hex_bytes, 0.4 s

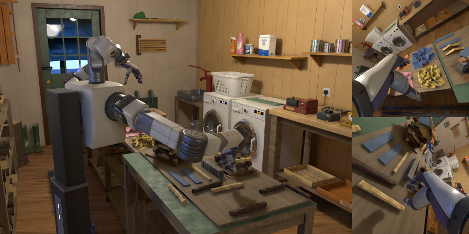R 255 585 1405, 20 97 11, -43 -1 90, 30, tips 15 25 124, 24 69 126, 6 69 126, -10 40 66, -21 39 60. L -269 249 2001, 0 100 0, -77 0 -64, 96, tips 15 12 123, 21 -106 124, 4 -106 125, -13 -107 122, -28 -104 102. Base. Camera 685, 0 23 97, 100 0 0

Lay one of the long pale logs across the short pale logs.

9B56CA95381A7FA807B0C800800800800800800800800800800800800800800800800800800800800800000800800800800800800800800800800800800800800800800800800
